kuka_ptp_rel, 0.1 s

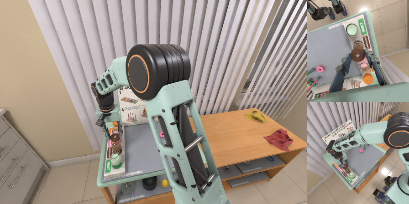R joints -19 30 13 93 -8 57 34, 488 247 173, 0 0 -100, 1 100 0, 48. Torso joints 384. Base. Camera 7 121 699, 81 -14 -57, -17 -99 0

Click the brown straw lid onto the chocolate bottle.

PTP_REL {A1 -0.06, A2 0.02, A3 0.02, A4 0.03, A5 -0.02, A6 -0.04, A7 0.08}
GRIP(36.6)
